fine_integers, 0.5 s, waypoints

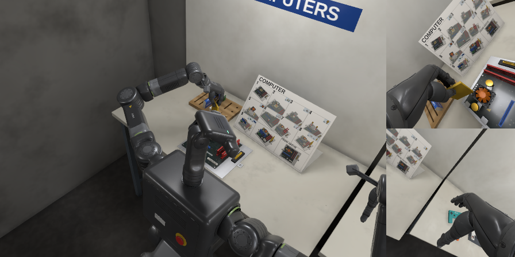R 341 -443 334, 0 0 -100, 100 0 0, 96, tips 15 -12 123, 21 106 124, 4 106 125, -13 107 122, -28 104 102. L 529 309 181, 1 -1 -100, -90 44 -1, 0, tips 14 -40 124, 25 -54 126, 5 -55 125, -10 -43 56, -22 -42 51. Base. Camera -379 -394 1110, 53 49 -69, 69 -73 1
34067,-44339,33418,-22200,-22202,25,9600,1495,-1203,12306,2112,10564,12424,395,10632,12533,-1254,10668,12163,-2815,10435,10223,52917,30854,18094,16574,-26681,172,2,1436,-3957,12444,2458,-5393,12593,546,-5524,12491,-996,-4299,5557,-2186,-4162,5075,0,0,0

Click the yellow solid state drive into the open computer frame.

34047,-44362,33417,-22205,-22206,10,9600,1492,-1200,12307,2112,10562,12425,393,10631,12533,-1256,10665,12164,-2816,10434,10224,51171,25245,18872,23537,-20943,345,0,2322,-8756,9151,1624,-2631,11009,479,-3315,11022,-1006,-4320,5520,-2149,-4162,5082,0,5,-1
